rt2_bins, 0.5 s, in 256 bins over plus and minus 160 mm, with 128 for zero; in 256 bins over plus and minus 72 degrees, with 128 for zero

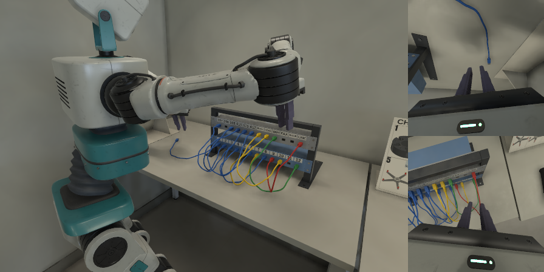R 534 -343 279, 25 -4 -97, -17 -99 0, 23. L 484 247 117, 40 30 -87, -62 79 -1, 23. Base. Camera -152 -754 530, 58 73 -36, 78 -62 0

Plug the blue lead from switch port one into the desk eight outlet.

0 128 128 128 128 128 128 209 124 177 93 128 127 138 209 128 128 128
